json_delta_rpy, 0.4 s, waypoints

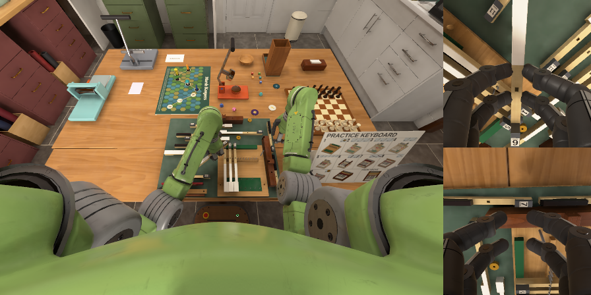R 474 -280 933, 0 0 -100, -100 0 0, 21, tips 18 -18 146, 18 18 147, -18 18 147, -18 -18 147. L 388 41 927, 0 2 -100, 75 66 1, 7, tips 18 11 146, 18 -12 146, -18 -12 146, -18 11 146. Base. Head 0 63. Camera 95 -1 1565, 45 0 -89, 0 -100 0

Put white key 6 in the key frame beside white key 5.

{"right": {"position": {"x": 0.4, "y": -0.5, "z": -0.4}, "grip": 0.17, "thumb": {"thumb_x": 0.0, "thumb_y": -0.1, "thumb_z": 0.0}, "index": {"index_x": 0.0, "index_y": 0.3, "index_z": 0.1}, "middle": {"middle_x": 0.0, "middle_y": 0.3, "middle_z": 0.1}, "ring": {"ring_x": 0.0, "ring_y": -0.3, "ring_z": 0.1}}, "left": {"position": {"x": 1.6, "y": -80.0, "z": -1.0}, "rotation": {"roll": -0.4, "pitch": -0.4, "yaw": 30.3}, "grip": 0.00, "thumb": {"thumb_x": 0.0, "thumb_y": -13.7, "thumb_z": -6.2}, "index": {"index_x": 0.0, "index_y": 21.0, "index_z": -10.0}, "middle": {"middle_x": 0.0, "middle_y": 23.2, "middle_z": -11.5}, "ring": {"ring_x": 0.0, "ring_y": -24.0, "ring_z": -12.5}}, "base": {"forward": 0.3, "left": -0.5, "turn_left": 0.0}, "head": {"pan": 0.0, "tilt": -0.2}}
